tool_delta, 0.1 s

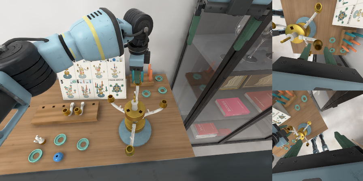R 209 163 315, 1 100 0, 97 -1 -25, 110. L 7 353 388, 1 100 0, 10 0 99, 44. Base. Camera 665, 0 75 66, 100 0 0

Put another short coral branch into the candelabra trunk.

R500500500 L520495478500500499500 B500500500
